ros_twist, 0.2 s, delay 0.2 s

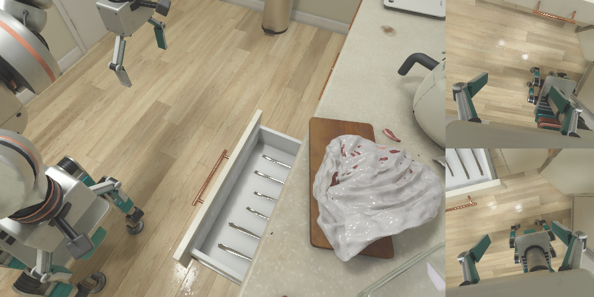R 493 46 223, 0 0 -100, 0 -100 0, 144. L 346 431 275, 0 0 -100, 0 -100 0, 144. Camera 770 55 729, -25 46 -85, 89 46 -1

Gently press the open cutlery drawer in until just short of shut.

right_twist: {linear: {x: 0.000, y: 0.000, z: 0.000}, angular: {x: 0.00, y: 0.00, z: 0.00}}
right_gripper: {position: 0.144}
left_twist: {linear: {x: 0.060, y: -0.032, z: -0.060}, angular: {x: 0.00, y: 0.00, z: 0.00}}
left_gripper: {position: 0.104}
